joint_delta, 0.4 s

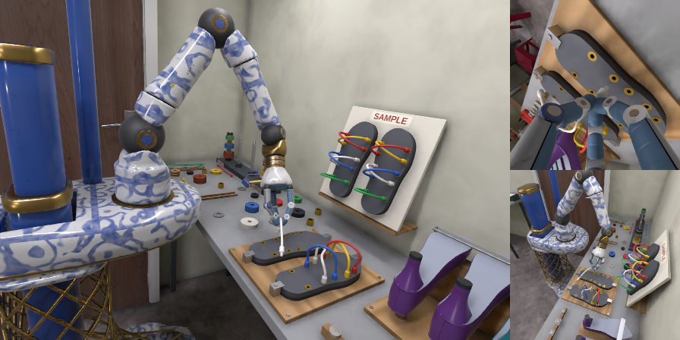R joints -2 28 -15 126 -43 38 12, 378 -199 93, -15 -50 -85, 95 15 -26, 0, tips 0 -7 148, 2 3 145, -8 6 148. Torso joints 534. Base. Camera -59 -765 451, 50 82 -29, 86 -49 9

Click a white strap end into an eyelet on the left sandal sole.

R500500500500500500500519t500520488i482487485m525485482 B500500500
